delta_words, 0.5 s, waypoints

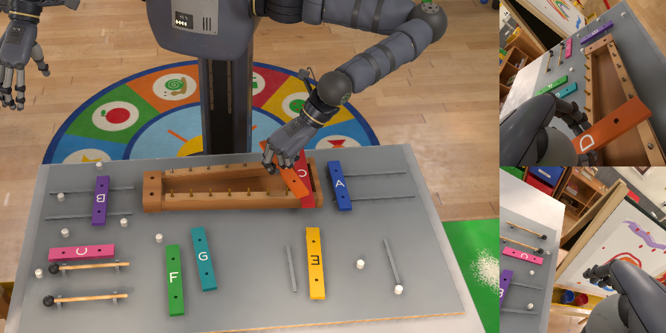R -451 806 1036, 0 100 0, -28 0 -96, 96, tips 15 -12 123, 21 106 124, 4 106 125, -13 107 122, -28 104 102. L 84 990 995, 1 100 -1, 91 0 41, 25, tips 15 -26 124, 24 -66 125, 7 -66 125, -10 -43 56, -22 -42 51. Camera 1104, 1 71 71, 100 -1 0

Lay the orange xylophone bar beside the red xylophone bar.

R right 0 L right 6 down 19 away 22 cw 19 close 15t502481494i499509497m499511496r500500500l501500500
